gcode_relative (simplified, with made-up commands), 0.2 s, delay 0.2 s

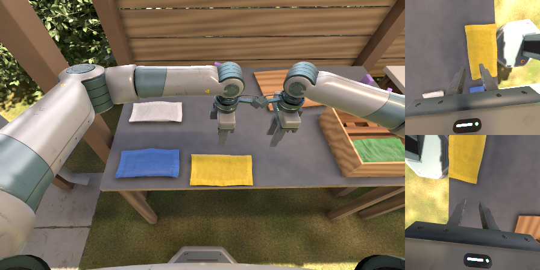R 538 -251 162, 0 0 -100, 100 0 0, 40. L 537 -70 163, 0 0 -100, -100 0 0, 40. Base. Head 0 54. Camera 129 -2 755, 58 0 -81, 0 -100 0

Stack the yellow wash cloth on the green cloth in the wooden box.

T1 G91 G1 X-0.9 Y20.0 Z-25.3 A0.0 B2.0 C0.5 S41.7
T2 G91 G1 X0.5 Y20.3 Z-25.6 A0.1 B2.0 C0.1 S43.0
